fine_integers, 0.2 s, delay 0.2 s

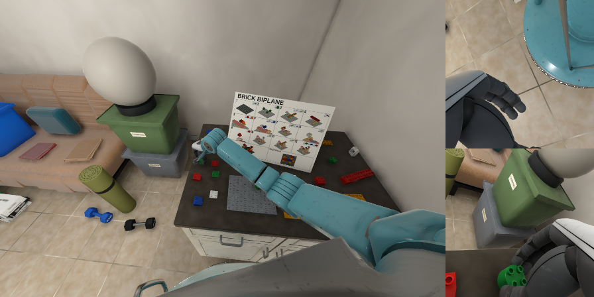R 564 -30 949, 0 0 -100, 91 40 0, 25, tips 15 27 124, 21 67 125, 4 67 125. L -75 280 557, -69 6 -72, -73 -3 69, 52, tips 15 -13 124, 21 -80 125, 4 -80 125. Base. Head -14 47. Camera 108 -20 1500, 66 -17 -73, -25 -97 0
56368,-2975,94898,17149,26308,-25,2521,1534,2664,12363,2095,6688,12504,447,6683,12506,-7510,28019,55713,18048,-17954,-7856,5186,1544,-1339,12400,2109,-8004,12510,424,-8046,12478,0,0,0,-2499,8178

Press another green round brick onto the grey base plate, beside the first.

50098,-7921,96485,17086,26422,-42,1013,1620,3695,12103,2101,5923,12328,389,6369,12416,-7520,28013,55714,18050,-17955,-7857,5186,1477,-1325,12374,2105,-8023,12512,425,-8064,12482,-26,-8,-1,-2499,8178
